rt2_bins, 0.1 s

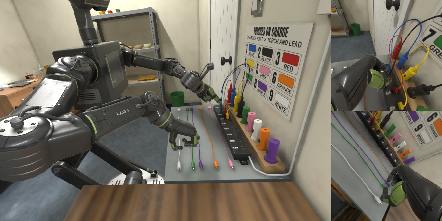R 390 -271 853, 5 -14 -99, 96 28 1, 10, tips 18 29 107, 18 65 108, 7 43 74, -10 40 66, -21 39 60. L 571 51 886, 68 -12 -73, -3 -99 13, 4, tips 12 -33 124, 16 -60 126, 7 -44 64, -10 -43 57, -21 -41 51. Base. Camera 396 -733 1241, -11 89 -44, 99 7 -11

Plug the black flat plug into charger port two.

0 124 124 126 123 131 134 228 128 128 128 128 128 128 128 128 128 128 128 128 128 128 128 130 128 125 127 127 132 255 128 127 127 128 130 127 128 128 128 128 128 128 128 128 128 128 128 128
